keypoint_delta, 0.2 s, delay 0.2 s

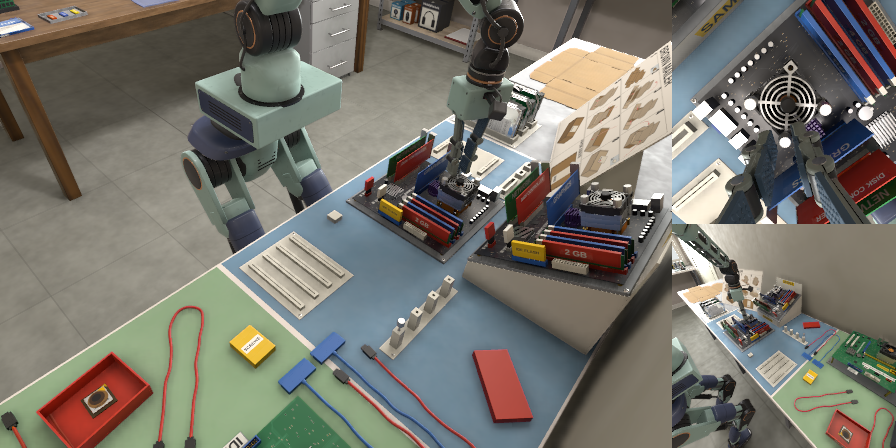R 282 533 760, 0 100 -1, -93 0 -37, 18. Base. Camera 630, 3 69 73, 100 -5 0

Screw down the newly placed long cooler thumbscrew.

R500500500474500504526500496 B500500500
